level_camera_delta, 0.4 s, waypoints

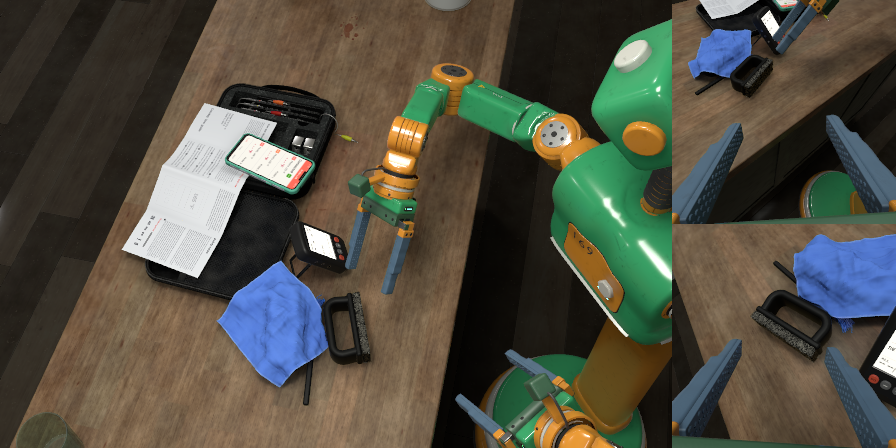R -22 1122 626, -29 74 -61, -63 33 70, 80. L 136 1031 406, -43 58 69, 77 -15 61, 80. Camera 2124, -6 84 54, 100 7 0

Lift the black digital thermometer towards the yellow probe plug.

R470508575533543508500 L500500500
